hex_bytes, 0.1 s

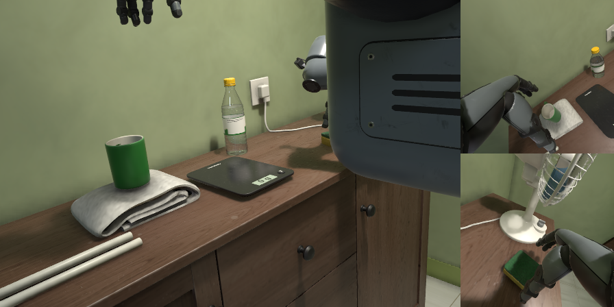R 277 264 1058, -10 98 19, 86 -1 51, 96, tips 17 -9 123, 29 103 124, 6 103 125, -18 103 121. L -124 -41 734, 0 100 0, 66 0 -75, 96, tips 17 13 122, 29 -106 123, 6 -107 125, -18 -107 121. Camera 342, -3 30 95, 99 11 0

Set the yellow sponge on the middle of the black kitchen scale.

8018078168087F6825011800800800800800800800800800800800800800800800800800800000800800800800800800800800800800800800
